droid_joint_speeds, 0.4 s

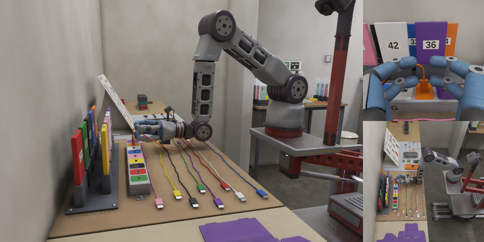R joints -10 52 125 10 -90 89, 968 72 84, 100 0 5, 0 -100 1, 18, tips 18 -17 131, 18 17 131, -18 17 131, -18 -17 131. Torso joints 336. Base. Camera 1008 977 310, -23 -95 -21, -97 23 0

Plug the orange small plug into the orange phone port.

[0.00, -0.80, 0.63, 0.06, 0.88, -0.77, 0.86, 0.000, 0.000, 0.000, 0.000, 0.000, 0.000, 0.000, 0.000, 0.000, 0.000, 0.000, 0.000, 0.000, 0.000, 0.000, 0.000]
